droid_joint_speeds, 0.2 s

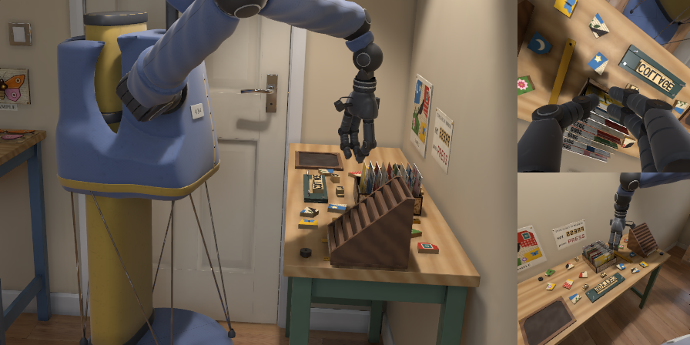R joints 131 38 -118 117 -69 32 39, 653 -156 980, -5 11 -99, -62 77 11, 12, tips 0 -18 176, 15 17 178, -15 16 178. Torso joints 511. Base. Camera 824 -1874 1414, -24 93 -28, 97 26 3

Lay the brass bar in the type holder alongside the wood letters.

[-0.03, 0.14, -0.21, -0.30, -0.15, -0.07, 0.20, 0.91, 0.000, 0.000, 0.000, 0.000, 0.000, 0.000, 0.000, 0.000, 0.000, -0.001, 0.000, 0.000, 0.00]
